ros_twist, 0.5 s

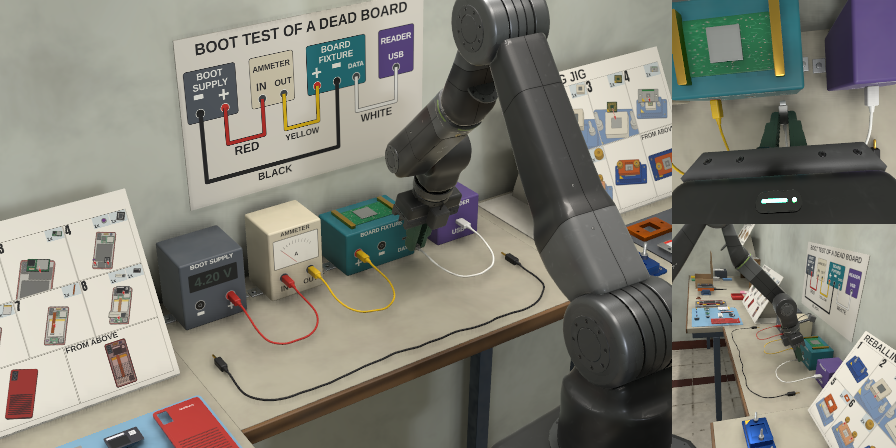R 640 -170 54, 34 -4 -94, -12 -99 0, 12. Camera -571 928 968, 70 -53 -47, -61 -79 -3

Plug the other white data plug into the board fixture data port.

twist: {linear: {x: 0.011, y: -0.004, z: 0.001}, angular: {x: 0.00, y: 0.00, z: 0.00}}
gripper: {position: 0.000}
